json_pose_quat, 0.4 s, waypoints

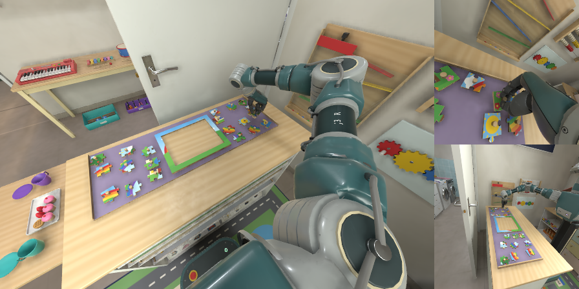R 524 -521 64, -1 0 -100, -37 -93 0, 4, tips 15 36 124, 24 56 126, 6 55 125, -10 40 62, -21 40 56. Base. Camera 118 -45 541, 53 -32 -78, -53 -85 0
{"arm": {"position": [0.524, -0.521, 0.064], "rotation": [0.000, -0.982, 0.187, 0.004], "gripper": 0.004, "thumb": [0.015, 0.036, 0.124], "index": [0.024, 0.056, 0.126], "middle": [0.006, 0.055, 0.125], "ring": [-0.010, 0.040, 0.062], "little": [-0.021, 0.040, 0.056]}, "base": [0.000, 0.000, 0.000]}

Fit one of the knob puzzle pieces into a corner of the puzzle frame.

{"arm": {"position": [0.516, -0.444, 0.064], "rotation": [0.003, -0.997, -0.073, 0.004], "gripper": 0.000, "thumb": [0.016, 0.041, 0.123], "index": [0.023, 0.052, 0.125], "middle": [0.006, 0.053, 0.124], "ring": [-0.010, 0.040, 0.061]}}
